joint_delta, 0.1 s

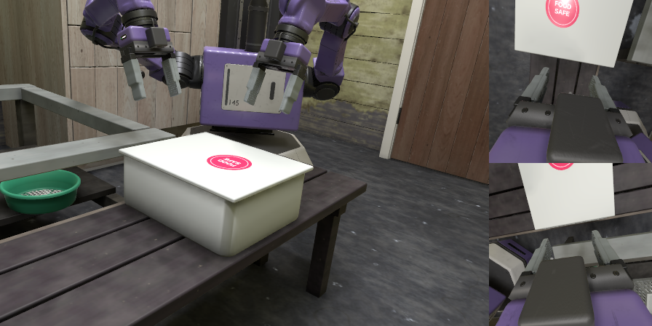R joints 129 48 68 79 -30 -97 13, 597 -259 497, 26 29 -92, 71 -70 -1, 80. L joints 140 -6 36 57 9 -76 8, 612 -37 495, 26 -28 -93, -71 -70 1, 80. Torso joints 64. Camera 1410 -181 640, -94 13 -33, 10 99 9

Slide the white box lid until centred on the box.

R503497500496504496501500 L499499501493503492502500
